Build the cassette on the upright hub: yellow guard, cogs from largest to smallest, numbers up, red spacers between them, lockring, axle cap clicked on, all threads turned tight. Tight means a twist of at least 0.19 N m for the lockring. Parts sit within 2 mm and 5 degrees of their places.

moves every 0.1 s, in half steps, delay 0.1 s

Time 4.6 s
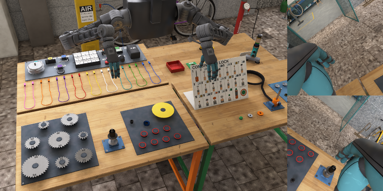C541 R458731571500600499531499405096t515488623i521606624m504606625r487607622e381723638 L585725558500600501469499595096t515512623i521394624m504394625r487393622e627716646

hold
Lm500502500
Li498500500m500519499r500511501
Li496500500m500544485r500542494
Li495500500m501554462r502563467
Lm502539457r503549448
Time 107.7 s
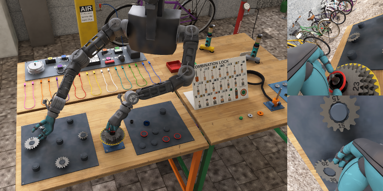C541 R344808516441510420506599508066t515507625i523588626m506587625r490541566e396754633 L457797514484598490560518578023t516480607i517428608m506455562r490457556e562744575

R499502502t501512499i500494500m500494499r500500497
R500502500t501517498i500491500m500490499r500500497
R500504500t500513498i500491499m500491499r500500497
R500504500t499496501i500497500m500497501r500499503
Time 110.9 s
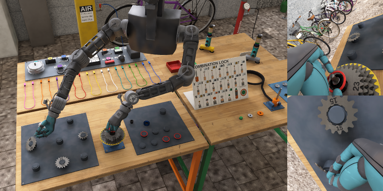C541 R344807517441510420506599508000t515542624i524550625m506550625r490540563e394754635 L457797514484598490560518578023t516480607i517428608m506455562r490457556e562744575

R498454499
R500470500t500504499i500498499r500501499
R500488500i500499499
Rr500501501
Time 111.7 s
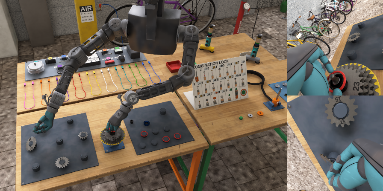C541 R344800517441511420507599508000t515541624i524551626m507551625r490541561e391751637 L457797514484598490560518578023t516480607i517428608m506455562r490457556e561744575

R514496521511500492500t500463501i502535501m500538501r500499504 L497504496
R514496521511500492500t500467499i500532499 L497504496
R510498512507500495500t500481498i498521497m499518497r500500502 L497502494
Ri499514496 L497500494
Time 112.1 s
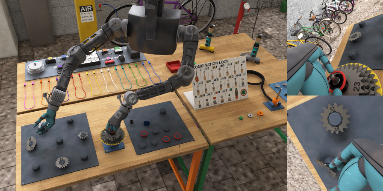C541 R348799521442520421512598516067t515504626i525584629m507588627r490540565e389750639 L456798513484598489559518579023t516480607i517428608m506455562r490457556e560744576

R500500500i500509497
Ri500508497
Ri500502499
hold
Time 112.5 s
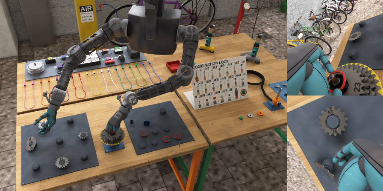C541 R348799521442521421512598517081t515499625i524596626m506594625r490540566e389750639 L456798513485598489559518579023t517480607i517428608m506455562r490457556e560744576

hold
hold
hold
R497498496
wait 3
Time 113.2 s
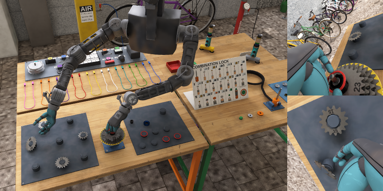C541 R348799521442521421512598516080t515499625i524595626m506594625r490540566e389750639 L456798513485598489559518579023t517480607i517428608m506455562r490457556e560744576

R498478499 L497482496
R498454499 L497464496
R498424499 L499442497
R500408500 L500434500
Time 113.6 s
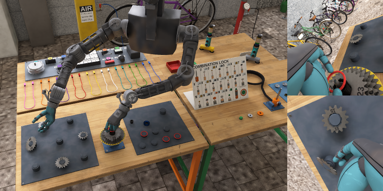C541 R347791521442520421512598516080t515499625i524595626m506594625r490540566e387747640 L456792513484598489559519579023t517480607i517428608m506455562r490457556e561742575

R501398498 L502440501e506468489
R499402497 L500456500t499494498
R499420497 L500476500
R500444500
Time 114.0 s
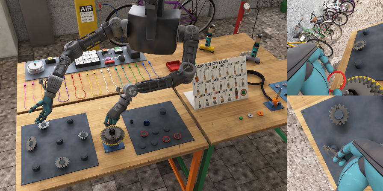C541 R347771521442521421512598516080t515499625i524595626m506594625r490540566e385741640 L456782513484598488559519579023t516480607i517428608m506455562r490457556e562737573

R502472501
hold
R500500500
hold
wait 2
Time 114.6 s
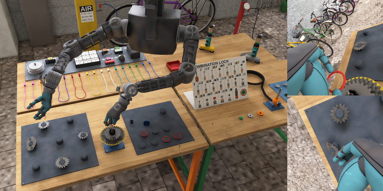C541 R347768521442520421512598516080t515499625i524595626m506594625r490540566e384739640 L456782513484598489559519579023t516480607i517428608m506455562r490457556e562737573

R500502500
hold
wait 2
Le500486496
Le502466492
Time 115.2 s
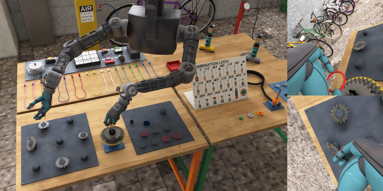C541 R347768521442520421512598516080t515499625i524595626m506594625r490540566e384740640 L456782513484598489559518579023t516480607i517428608m506455562r490457556e562736573

L500498500e498452490
R500500500 Le496444491
L497500501500502500500e492444494
Le488442496
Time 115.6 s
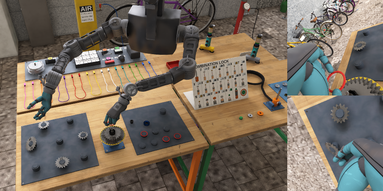C541 R347768521442520421512598516080t515499625i524595626m506594625r490540566e384740640 L456782513485598488559519578023t516480607i517428608m506455562r490457556e561725572

L500498500e489444499
Re500500500 Le486446501
Le484448505
Le481454506
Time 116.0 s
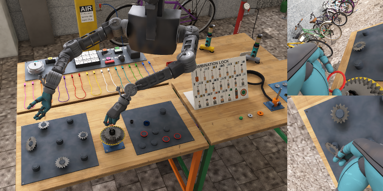C541 R347768521442520421512598516080t515499625i524595626m506594625r490540566e384740640 L456782513484598488559519578023t516480607i517428608m506455562r490457556e558714572

hold
hold
hold
hold
hold
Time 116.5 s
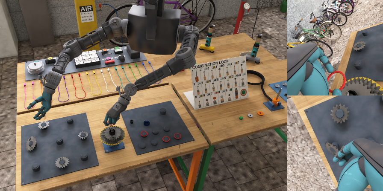C541 R347768521442520421512598516080t515499625i524595626m506594625r490540566e384740640 L456782513484598489559518578023t516480607i517428608m506455562r490457556e557711572

B500500503
B500500512
B500500526
R503500499 B500500542
B500500555
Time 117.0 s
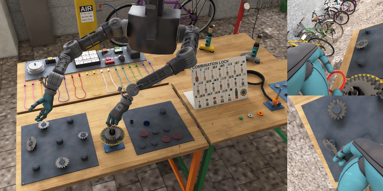C541 R355768513446520419511598517080t515499625i524595626m506594625r490540566e387740632 L464782510485598488555518581023t516480607i517428608m506455562r490457556e564711575

B500500565
B500500571
B500500575
B500500576
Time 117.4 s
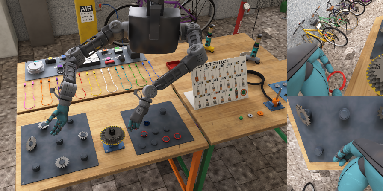C541 R389768485462520410508598519080t515499625i524595626m506594625r490540566e398740607 L496782503488598485539519590023t516480607i517428608m506455562r490457556e583711587

B500500573
B500500566
Lt501494498 B500500556
B500500545
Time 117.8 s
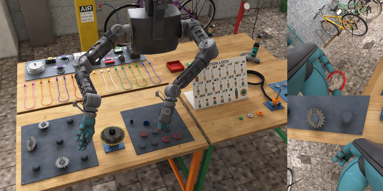C541 R430768463481521404504598520080t515499625i524595626m506594625r490540566e413740585 L531782502491598483520519596023t516480607i517428608m506455562r490457556e598711601

B500500531
B500500515
hold
hold
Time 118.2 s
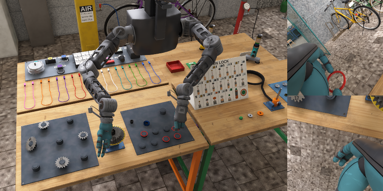C541 R446768457488520403502598520080t515499625i524595626m506594625r490540566e419740579 L545782504492598482512518597023t516480607i517428608m506455562r490457556e602711606

hold
hold
hold
hold
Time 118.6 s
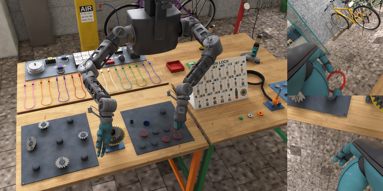C541 R446768457488520403502598520080t515499625i524595626m506594625r490540566e418740579 L544782504492598482513518597023t516480607i517428608m506455562r490457556e602711606

R500498500e500506500 L500498500e502504501
R500498500e499512497 Le504508502
Re499518497 Le504512502
Re499522497 Le504516505
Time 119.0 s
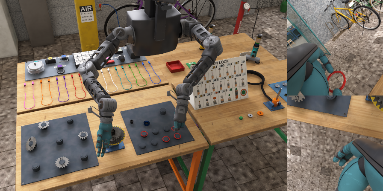C541 R446768457488520403502598520080t515499625i524595626m506594625r490540566e418742579 L544782504492598482513518597023t516480607i517428608m506455562r490457556e603713606

Re500526496 Le504518505
Re500528496 Le504520505
Re503526495 Le504520505
Re503524495 Le503518504
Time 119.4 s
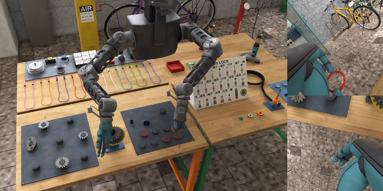C541 R446768457488520403503598520080t515499625i524595626m506594625r490540566e418747578 L544782504492598482513518597023t516480607i517428608m506455562r490457556e603717607

Re503522495 L500500500e503516504
R501502498e502518496 L500502500e501514503
Re501512498 Le501510503
hold
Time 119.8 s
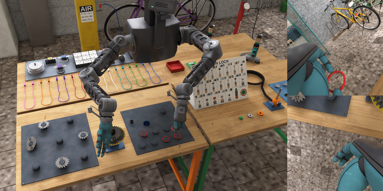C541 R446768457488520403502598520080t515499625i524595626m506594625r490540566e419751577 L544782504492598482513518597023t516480607i517428608m506455562r490457556e604720607

hold
hold
hold
hold
Rt510506501i500506498m500502500
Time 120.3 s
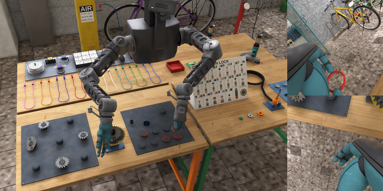C541 R446768457488520403502598520080t515499625i524595626m506594625r490540566e419751577 L544782504492598482513518597023t516480607i517428608m506455562r490457556e604720607

Rt540529497i501520493m500516500r500500513
Rt556556482i502532486m499537494r497517542
Rt542574463i502537478m498546484r494566550
Rt501576454i501523483m498538479r493596520
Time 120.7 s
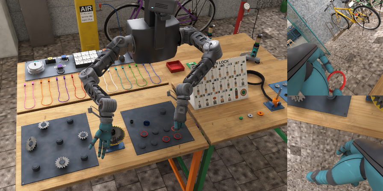C541 R446768457488520403502598520062t575553607i526629611m505632619r487561613e419751577 L544782504492598482513518597023t516480607i517428608m506455562r490457556e604720607

Rt484549468i500511490m499517488r496579489
Rt484521487i500506493m500508492r499537481
Rt491504499i498497503m500499500
Rt496491507i492469522m499473516r500489508
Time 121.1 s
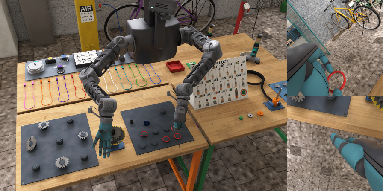C541 R446768457488520403502598520029t560601576i526640600m504650605r483640602e419751577 L544782504492598482513518597023t516480607i517428608m506455562r490457556e604720607

Rt491476512i490436529m499420514r503444517
Rt482463509i494421516m502402475r506409490
Rt470457497i499445503m503432454r506423455
Rt474466493i501476497r505463450
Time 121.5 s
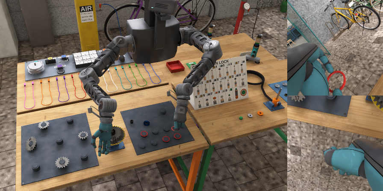C541 R446768457488520403502598520000t538565587i516556627m505547591r489547594e419751577 L544782504492598482513518597023t516480607i517428608m506455562r490457556e604720607

Rt485481495i501492498m501496487
Rt492493497i500498500m500499494r500499491
R499500502i500497499
R491504504498506495500t498499499m500500497
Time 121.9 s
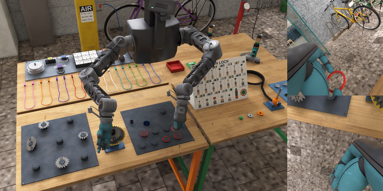C541 R446768457488520403502598520000t523545581i517548625m506544575r490540566e419751577 L544782504492598482513518597023t516480607i517428608m506455562r490457556e604720607

R479508509495516488500
R467512516491526479500
R457516522487536473500i500501500
R442520528484546467500
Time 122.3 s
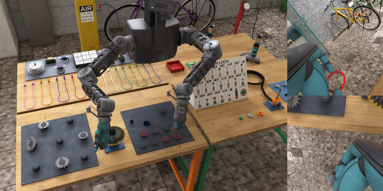C541 R439770460474517405519597512000t522544581i517547624m506543574r490540566e414753581 L544782503492598482513518597023t516480607i517428608m506455562r490457556e604720607

R433524533482552461500
R425524535480556456500
R423524534481558454500i500502501
R423524534480560453500
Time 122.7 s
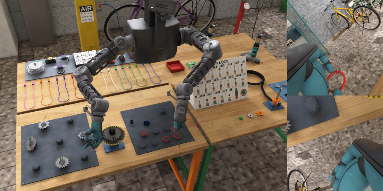C541 R423775468444517419547587486000t522544581i518546624m506543574r490540566e405755589 L544782504492598483513518597023t516480607i517428608m506455562r490457556e604720607

R424524532479560455500 L500500500
R423524534479560455500
R421524533480560453500
R420522532480560453500
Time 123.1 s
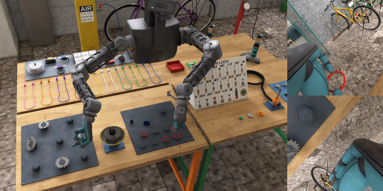C541 R406780476422529445559564451000t522544581i518548625m506543574r490540566e399755596 L544782504492598482513518597023t516480607i517428608m506455562r490457556e604720607

R418520531480560453500
R417520533477556454500
R416522535471554453500
R415522537465550455500
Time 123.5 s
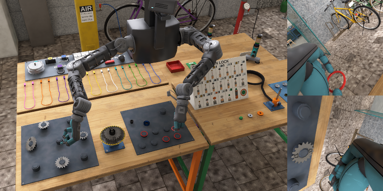C541 R389786484418550471549534420000t522544581i518548625m506543574r490540566e393751603 L544782503492598482513518597023t516480607i517428608m506455562r490457556e604720607

R415522537462548453500
R415520537459548454500
R415520537457548453500
R414522538457546453500
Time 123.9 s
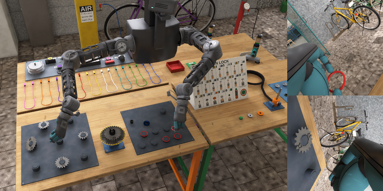C541 R371791492430568480523495403000t522544581i518548625m506543574r490540566e386738612 L544782504492598482513518597023t516480607i517428608m506455562r490457556e604720607

R413522540458546451500
R413522540460548452500
R413522540459548454500
R416524539459548454500
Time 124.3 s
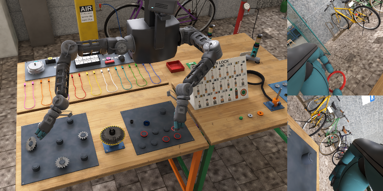C541 R354796500448583478484465408000t522544581i518548625m506543574r490540566e385727617 L544782504492598482513518597023t516480607i517428608m506455562r490457556e604720607

R418524540459546454500
R427524536463540458500
R437526530469534465500
R458534519480524478500
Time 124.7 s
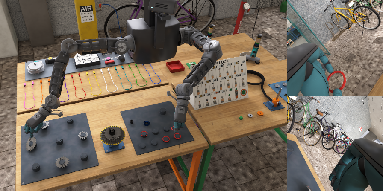C541 R339802508466588467448453428000t522544581i518548625m506543574r490540566e384727619 L544782504492598482513518597023t516480607i517428608m506455562r490457556e604720607

R479538509490514488500
R494528503496506495500
R499512502
hold
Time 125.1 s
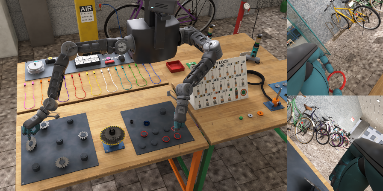C541 R337807509469588465441453434000t522544581i518548625m506543574r490540566e384730618 L544782504492598482513518597023t516480607i517428608m506455562r490457556e604720607

Lt499494498
R501502498
R502512496
R504526493
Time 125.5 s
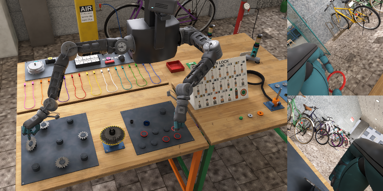C541 R337808509469588465441453434000t522544581i518548625m506543574r490540566e384731618 L544782504492598482513518597023t516480607i517428608m506455562r490457556e604720607

R504534493
R503532495
R501528498
R501526498
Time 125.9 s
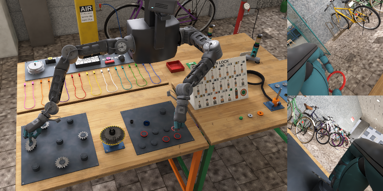C541 R337814507469588465441453434000t522544581i518548625m506543574r490540566e385736616 L544782504492598482513518597023t516480607i517428608m506455562r490457556e604720607

R503522495
R505518491
R507524490
R511528488i499503501
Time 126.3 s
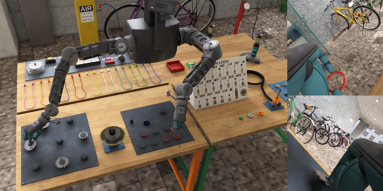C541 R336815506468588464441452435000t522544580i518544623m506543574r490540566e386738615 L543782504492598482513518597023t516480607i517428608m506455562r490457556e604720607

R515534485i499505502
R517540484
R522542480i498507503
R524542476i498507502
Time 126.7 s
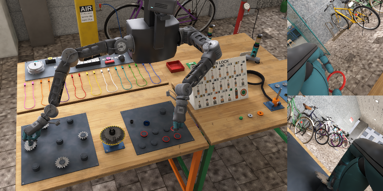C541 R337817503468588464441452435000t522545580i517549625m506543574r490540566e386742613 L543782503492598482513519597023t516480607i517428608m506455562r490457556e604720607

R521530477
R519526476i499502501
R518520474t499498501i500495499
R515510472i500496499
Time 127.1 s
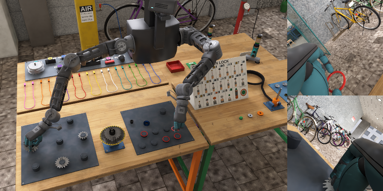C541 R341821498469589465441454434000t521544580i516552626m506543574r490540566e389749609 L544782504492598482513518597023t516480607i517428608m506455562r490457556e604720607

R510498469
R508496468t500501500i500498499
R510498469t500501500
R511502470
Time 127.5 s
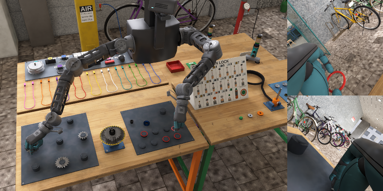C541 R343821492469588465441453434000t521544581i517548624m506543574r490540566e392754605 L544782504492598482513518597023t516480607i517428608m506455562r490457556e604720607

R508498477i500499500
R505492487i500498500
R500486496i500499500
R497480505
